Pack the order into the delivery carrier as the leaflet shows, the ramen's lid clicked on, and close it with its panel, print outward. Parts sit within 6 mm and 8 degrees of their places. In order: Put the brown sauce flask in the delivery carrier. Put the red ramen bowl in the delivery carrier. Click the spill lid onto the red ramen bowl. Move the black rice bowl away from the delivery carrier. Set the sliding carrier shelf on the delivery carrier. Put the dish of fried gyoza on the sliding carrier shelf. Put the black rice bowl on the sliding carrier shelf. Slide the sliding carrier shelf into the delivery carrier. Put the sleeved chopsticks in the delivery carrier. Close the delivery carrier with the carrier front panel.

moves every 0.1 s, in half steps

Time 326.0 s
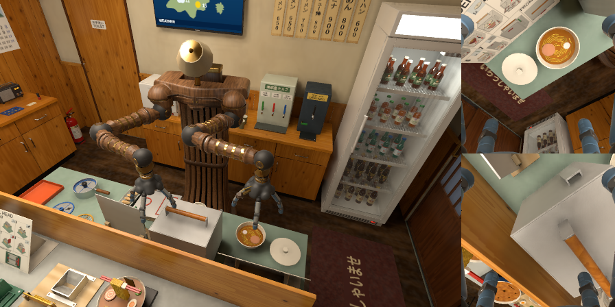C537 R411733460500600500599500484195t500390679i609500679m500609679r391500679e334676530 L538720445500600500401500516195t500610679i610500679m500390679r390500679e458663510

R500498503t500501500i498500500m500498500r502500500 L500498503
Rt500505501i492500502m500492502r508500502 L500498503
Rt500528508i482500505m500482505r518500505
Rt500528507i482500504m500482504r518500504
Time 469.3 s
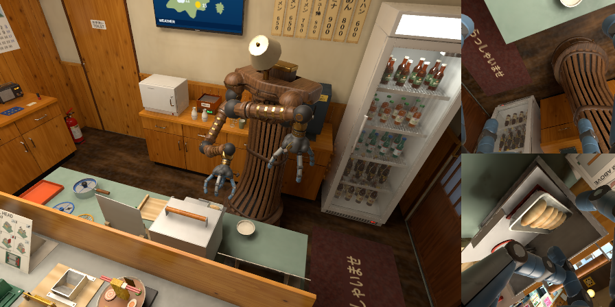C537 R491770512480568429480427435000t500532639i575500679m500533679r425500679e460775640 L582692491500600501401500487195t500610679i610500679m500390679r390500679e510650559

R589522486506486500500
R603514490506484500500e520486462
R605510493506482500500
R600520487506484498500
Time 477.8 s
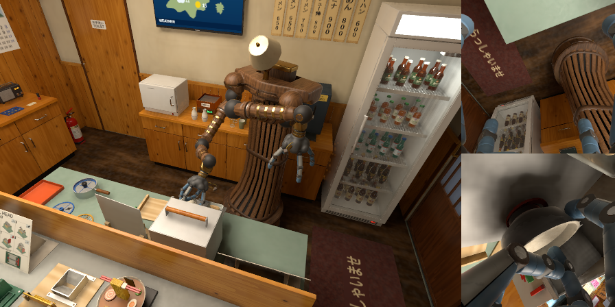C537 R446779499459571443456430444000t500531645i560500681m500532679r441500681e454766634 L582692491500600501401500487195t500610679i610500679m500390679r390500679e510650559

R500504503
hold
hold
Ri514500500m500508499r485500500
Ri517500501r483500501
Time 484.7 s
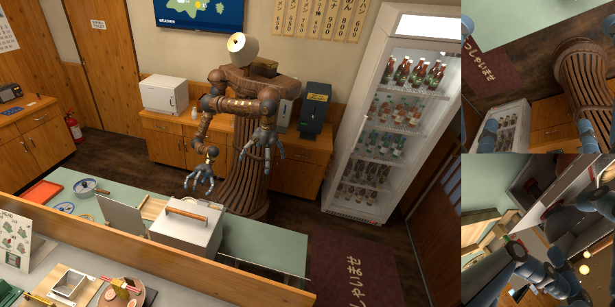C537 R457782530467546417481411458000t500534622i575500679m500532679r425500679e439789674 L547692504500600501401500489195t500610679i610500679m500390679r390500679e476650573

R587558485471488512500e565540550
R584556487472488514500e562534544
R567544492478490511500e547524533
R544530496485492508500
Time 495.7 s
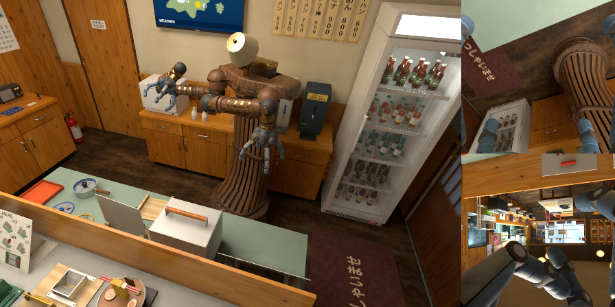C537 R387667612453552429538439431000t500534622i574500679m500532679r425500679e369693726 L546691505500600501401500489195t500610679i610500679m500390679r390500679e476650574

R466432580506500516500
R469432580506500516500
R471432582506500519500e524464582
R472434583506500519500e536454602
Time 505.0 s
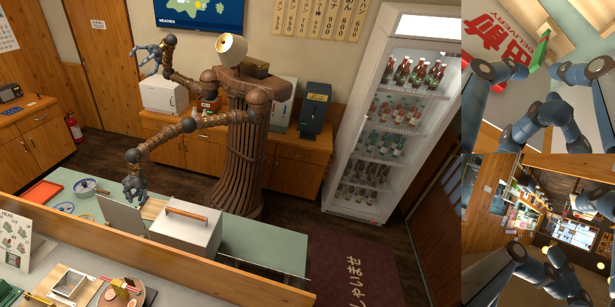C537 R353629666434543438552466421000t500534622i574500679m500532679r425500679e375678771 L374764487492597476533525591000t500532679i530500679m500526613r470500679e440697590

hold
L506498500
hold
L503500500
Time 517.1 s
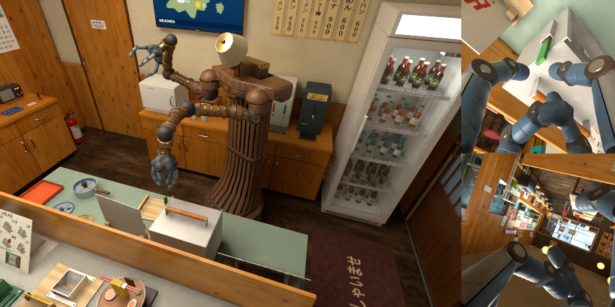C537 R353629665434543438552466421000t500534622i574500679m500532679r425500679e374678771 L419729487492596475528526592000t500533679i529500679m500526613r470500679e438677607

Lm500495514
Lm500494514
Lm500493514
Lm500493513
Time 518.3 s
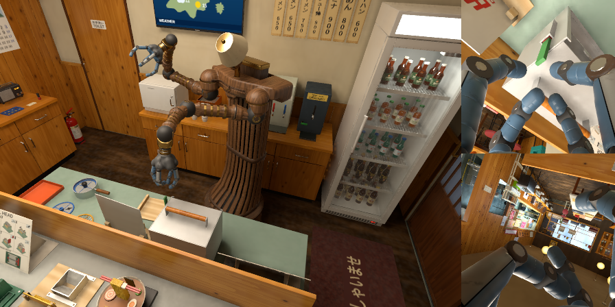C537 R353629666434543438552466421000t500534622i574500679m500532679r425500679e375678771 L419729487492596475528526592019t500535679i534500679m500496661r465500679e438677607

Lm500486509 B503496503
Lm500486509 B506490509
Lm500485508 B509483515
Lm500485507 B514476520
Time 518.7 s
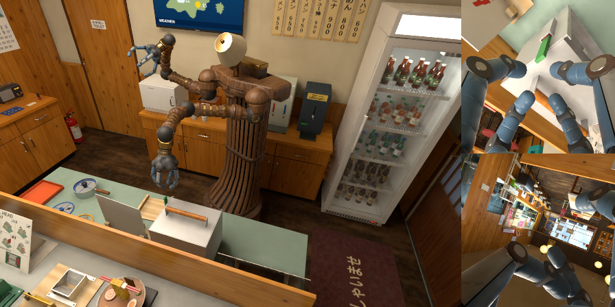C537 R349629662435542437554466423000t500534622i574500679m500532679r425500679e368678769 L420728486492596475526526593037t500535679i534500679m500478673r465500679e435677606

Lm500487506 B518470526
B521464531
B524459536
B528455540
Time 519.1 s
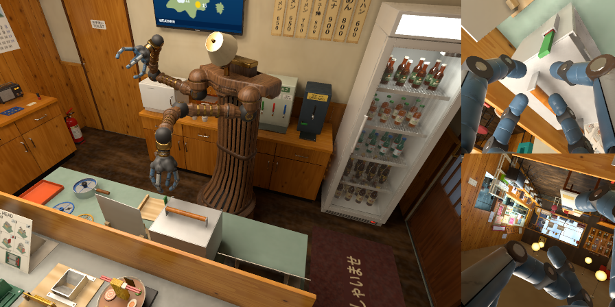C537 R333629652442543431560466428000t500534622i574500679m500532679r425500679e343678759 L420729482495596474517526595049t500535679i534500679m500466678r465500679e425677603

B530452543
B531450545
B533448547
B534446547
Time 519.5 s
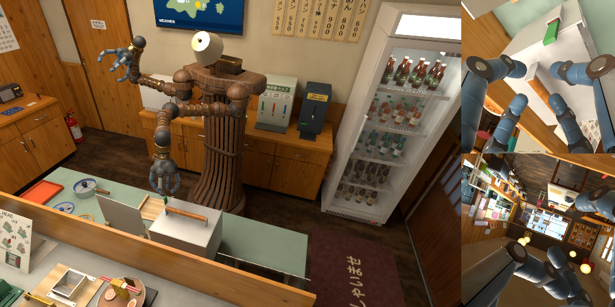C537 R314629632452543423570466437000t500534622i574500679m500532679r425500679e308678739 L423729476498596474504526596049t500535679i534500679m500465679r465500679e411677597

B533446547
B532447547
B531449546
B530452543
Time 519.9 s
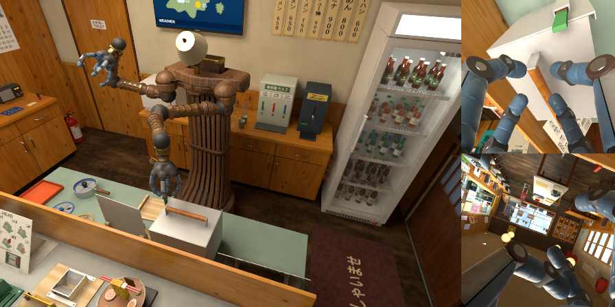C537 R295629609463543417578466448000t500534622i574500679m500532679r425500679e275677715 L426729471502596474490526596049t500535679i534500679m500465679r465500679e397677588

B528456539
B525460536
B521464532
B517470526
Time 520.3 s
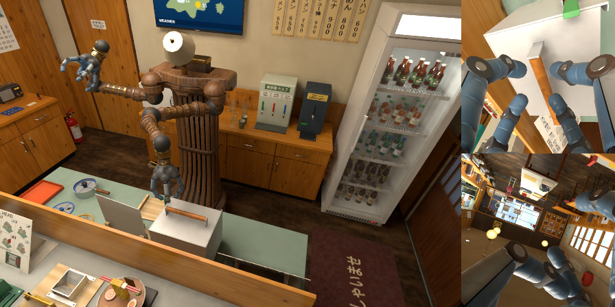C537 R284629589473543414583466457000t500534622i574500679m500532679r425500679e252677692 L429729466505596474479526594049t500535679i534500679m500465679r465500679e387677580

B514477520
B510483515
B506490509
hold
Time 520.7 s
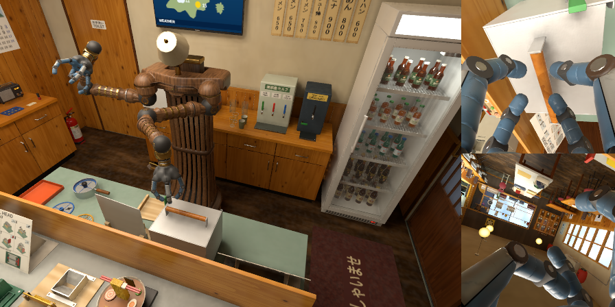C537 R280629581477543413585466461000t500534622i574500679m500532679r425500679e242677682 L431729465506596474475526593049t500535679i534500679m500465679r465500679e383677576

hold
hold
hold
hold
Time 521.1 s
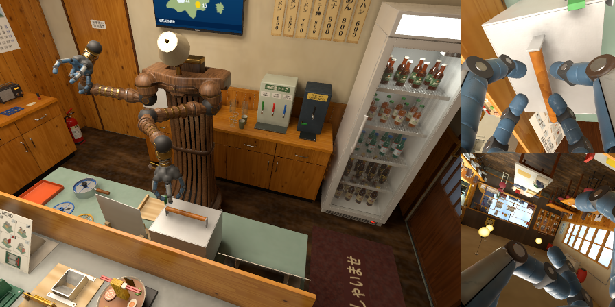C537 R281629581477542413585466461000t500534622i574500679m500532679r425500679e243677682 L431728465506596474475526593049t500535679i534500679m500465679r465500679e383677576

hold
hold
hold
hold
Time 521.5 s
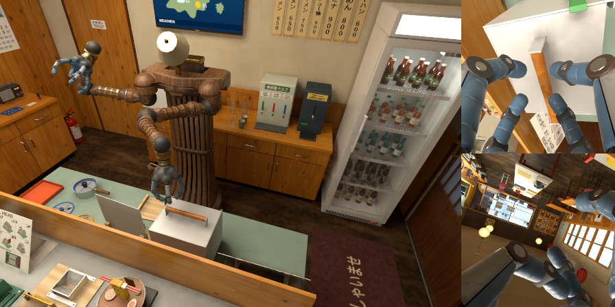C537 R280629581477543413585466461000t500534622i574500679m500532679r425500679e242678682 L431729465506596474475526593049t500535679i534500679m500465679r465500679e383677576

hold
L491498502501494502500
L477498501501488504500
L457498500501478507500
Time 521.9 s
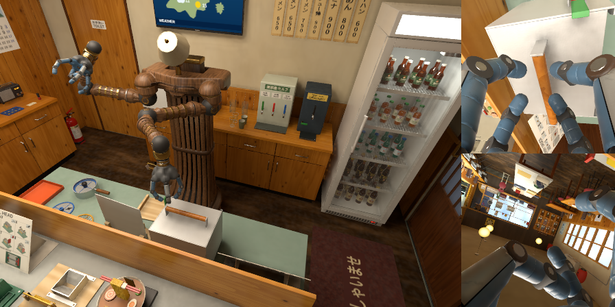C537 R280629581477543413585466461000t500534622i574500679m500532679r425500679e242678682 L428728465506597475470525592049t500535679i534500679m500465679r465500679e382677576

L445496501502470509500
L438496502502468509500e495498507
L439498503502466509500
L442500503504466510500
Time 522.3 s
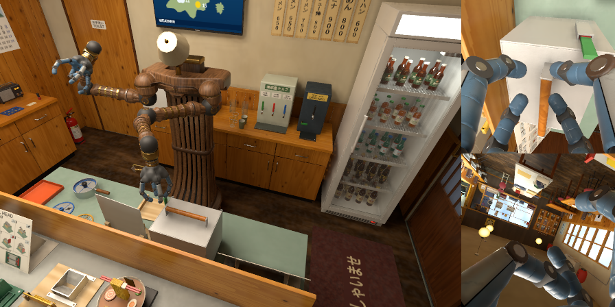C537 R280629581477543413585466461000t500534622i574500679m500532679r425500679e242678682 L414728465506597479447521582049t500535679i534500679m500465679r465500679e381677578

L443500502504466510500
L443502502504466510500
L444502503502466509500e500500500
L447502506502466509500e500496500
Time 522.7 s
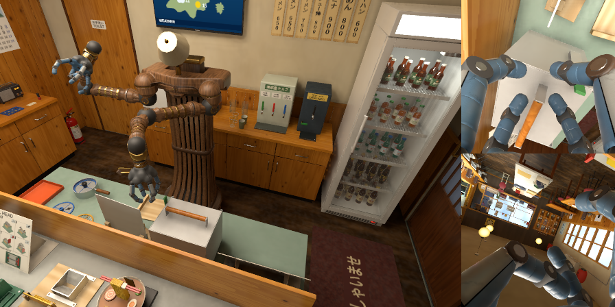C537 R280629581477543413585466461000t500534622i574500679m500532679r425500679e242677682 L401729465505598483426515566049t500535679i534500679m500465679r465500679e381677579

L447504506502466509500e502498499
L448506508502466509500
L450506509502466509500
L450508509504466507500
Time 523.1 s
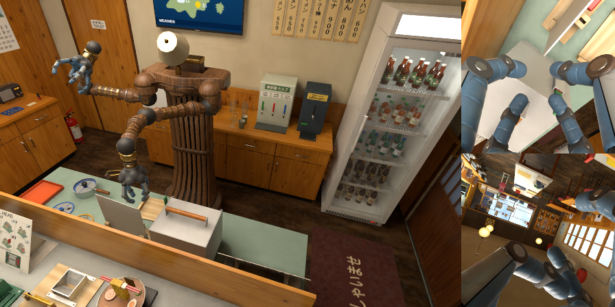C537 R280629581477543413585466461000t500534622i574500679m500532679r425500679e242677682 L389730466504599486411510544049t500535679i534500679m500465679r465500679e380678579

L451510511504466507500
L454512511504466507500
L455512513504466507500e505498493
L457514514504466507500
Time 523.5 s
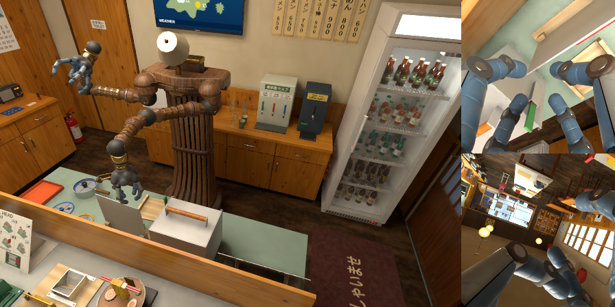C537 R280629581477543413585466461000t500534622i574500679m500532679r425500679e242677682 L378733468502599490402504519049t500535679i534500679m500465679r465500679e380678579

L456514517504466507500
L458516518505466506500
L458518518504466505500
L461520519504466505500
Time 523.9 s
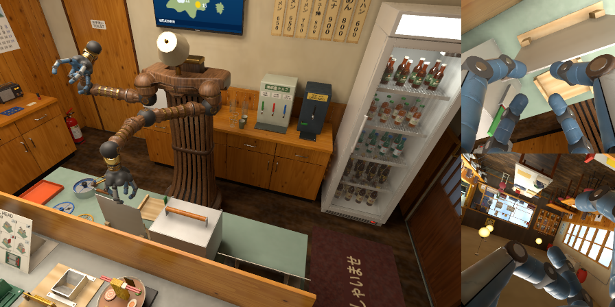C537 R280629581477543413585466461000t500534622i574500679m500532679r425500679e243677682 L368737472501600493400501492049t500535679i534500679m500465679r465500679e380680580

L460522521504466505500
L463522522505466503500
L463520522505468503500e503508495
L475516517503474503500e502500496
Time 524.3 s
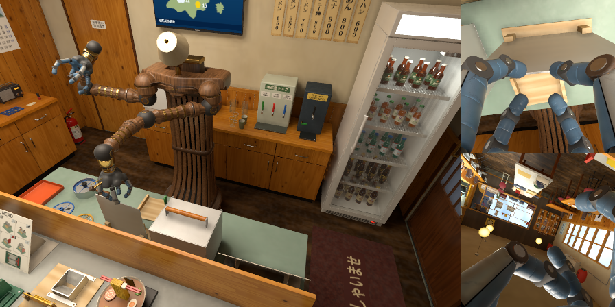C537 R280629581477543413585466461000t500534622i574500679m500532679r425500679e242677682 L358742476500600497406499467049t500535679i534500679m500465679r465500679e379682580

L485510513503484503500e503504495
L495504507501492502500e506504492
Le506502492
hold
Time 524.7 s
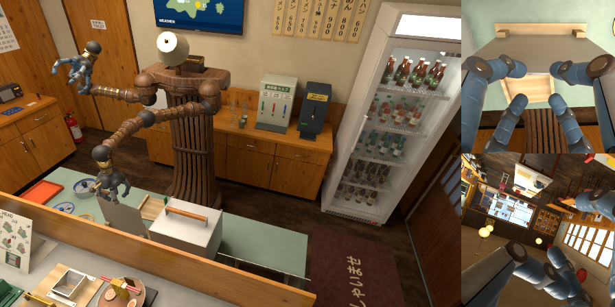C537 R280629581477543413585466461000t500534622i574500679m500532679r425500679e243677682 L356744477500600498409499459049t500535679i534500679m500465679r465500679e378682581

hold
hold
hold
L505498503
hold
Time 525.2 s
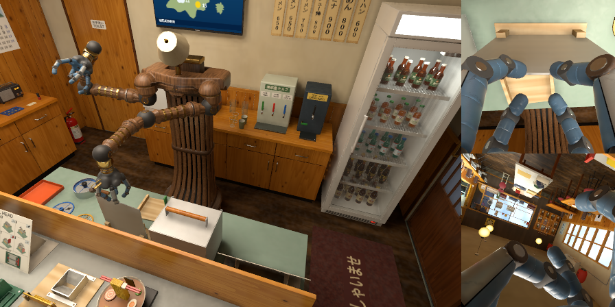C537 R280629581477543413585466461000t500534622i574500679m500532679r425500679e242677682 L356744477499600498409499459049t500535679i534500679m500465679r465500679e378682581

hold
hold
L503508500
L501518502
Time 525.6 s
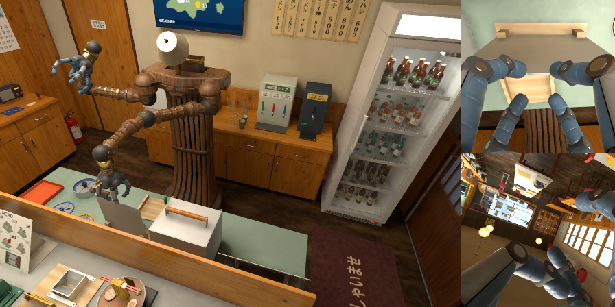C537 R280629581477543413585466461000t500534622i574500679m500532679r425500679e242677682 L356745477499600498409499459049t500535679i534500679m500465679r465500679e378683581

L501532502
L501542502
L503538500
L504526502
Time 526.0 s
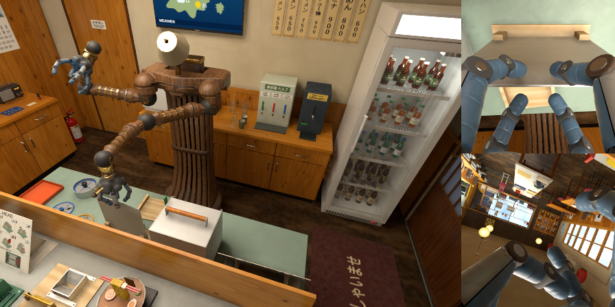C537 R280629581477543413585466461000t500534622i574500679m500532679r425500679e242677682 L356753477500600498409499459049t500535679i534500679m500465679r465500679e378688581

L503514503
L503506503
L503502503
hold
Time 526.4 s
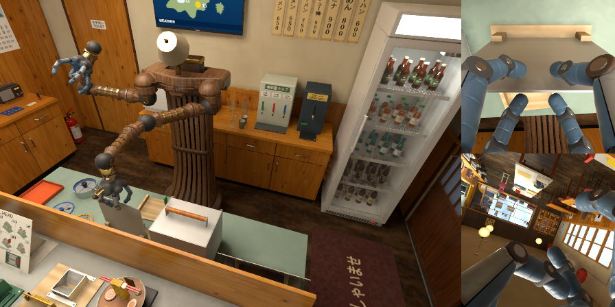C537 R280629581477543413585466461000t500534622i574500679m500532679r425500679e242677682 L356755477500600498409499459049t500535679i534500679m500465679r465500679e378689581

hold
hold
Lt500490502i493500501m500507501r507500501
hold
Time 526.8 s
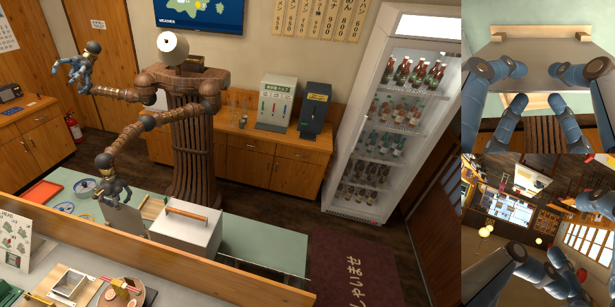C537 R280629581477543413585466461000t500534622i574500679m500532679r425500679e242677682 L356755477499600498409499459041t500529680i532500680m500468680r468500680e378689581

Lt500489501i493500500m500507500r507500500
Lt500489500i493500500m500507500r507500500
Lt500487498i493500500m500507500r507500500
Lt500487497i493500500m500507500r507500500
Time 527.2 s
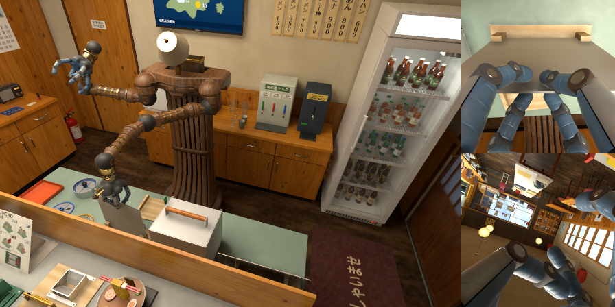C537 R280629581477543413585466461000t500534622i574500679m500532679r425500679e242677682 L356755477499600498409499459018t500514680i523500680m500477680r477500680e378689581

Lt500489496i493500500m500507500r507500500
Lt500493497i493500499m500507499r507500499
L504498502t500492496i492500499m500507499r508500499
Lt500491495i491500497m500507499r507500499
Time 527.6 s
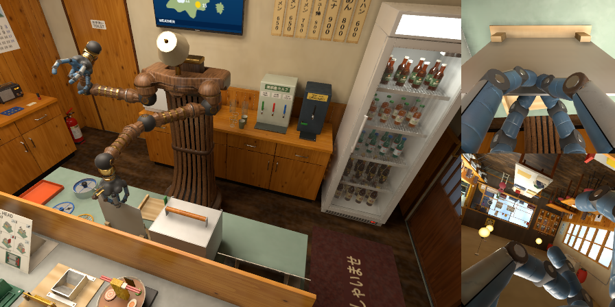C537 R280629581477543413585466461000t500534622i574500679m500532679r425500679e242677682 L355755477499600498409499459007t500509678i515500680m499482680r482499681e378689581

Lt500489494i492500497m501507499r507501499
Lm503507499r509502498
Lt500489494m504509498r509503497
L504492502m505510497
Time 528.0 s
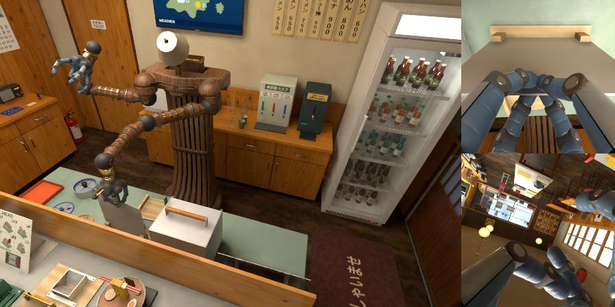C537 R280629581477543413585466461000t500534622i574500679m500532679r425500679e242677682 L355755477499600498409499459005t500509679i513500680m499484682r484498682e378689581

L504484502m505509496
L505460503e506474492
L504434505
L502418506
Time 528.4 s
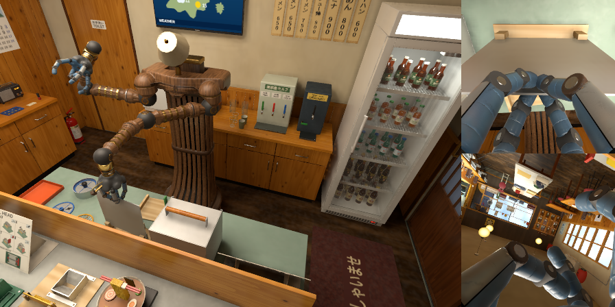C537 R280629581477543413585466461000t500534622i574500679m500532679r425500679e243677681 L356746477499600498409499459005t500508679i513500680m499484683r484498682e378684581

L504418505
L504436502
L504458502
L503480503
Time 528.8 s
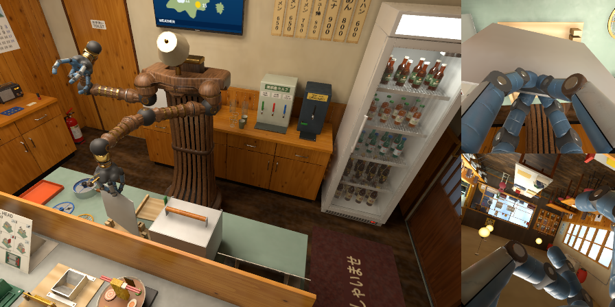C537 R280629581477543413585466461000t500534622i574500679m500532679r425500679e243677682 L356734477500600498409499459003t500508678i514500680m501485682r484496682e379678580

L503490503
hold
hold
R504494505 L503492503e508490493
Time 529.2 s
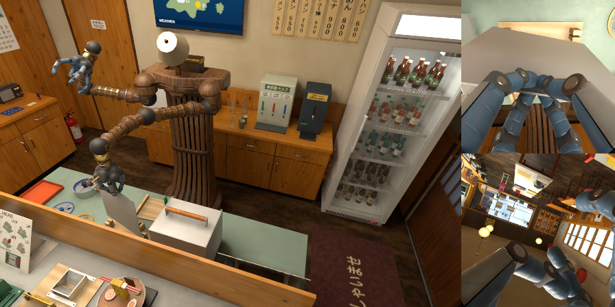C537 R280629581477543413585466461000t500534622i574500679m500532679r425500679e243677682 L356734478500600498409499459003t500508678i514500680m501485682r484496682e380678580

R504486502e500494497 L504484502e506482492
R504472502e499482496 L504470502e506476492
R505460503e499470496 L505460503e506466492
R505450503e500460497 L504450505e508458491
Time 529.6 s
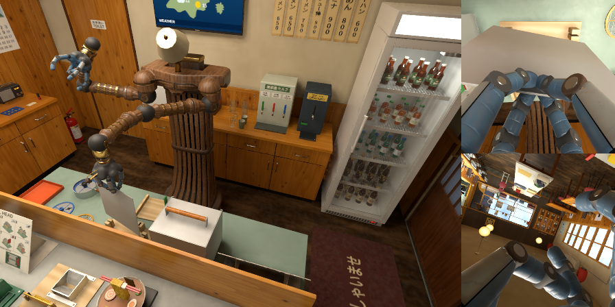C537 R280622581477543413585466461000t500534622i574500679m500532679r425500679e243672681 L356727477499600498409499459003t500508678i514500680m501485682r484496682e380672580

R505450503e500460497 L503448503e508460491
R504454505e499464496 L503450503e506460489
R503454503e499464496 L504452502e508458491
R504454502e499464496 L504454502e506458492
